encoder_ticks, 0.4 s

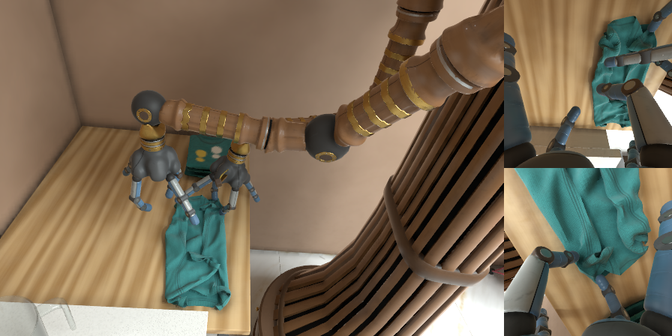R joints -24 -8 6 96 7 -74 78, 515 -72 27, 21 18 -96, 51 -86 -5, 53, tips 0 -37 179, 146 0 158, 0 36 179, -146 0 158. L joints -54 31 57 77 -29 -96 56, 667 66 147, -3 6 -100, -53 -85 -4, 51, tips 0 36 179, 146 0 157, 0 -35 179, -146 0 158. Torso joints 625. Camera 410 694 827, 1 -77 -63, -99 -11 12
1770,1958,2113,3143,2126,1211,2932,53,0,-37,179,146,0,158,0,36,179,-146,0,158,1437,2403,2694,2927,1716,951,2687,51,0,36,179,146,0,157,0,-35,179,-146,0,158,625

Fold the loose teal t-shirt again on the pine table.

1770,1958,2113,3143,2127,1211,2932,54,0,-37,179,146,0,158,0,36,179,-146,0,158,1421,2415,2684,2911,1710,954,2717,52,0,36,179,146,0,157,0,-35,179,-146,0,158,625
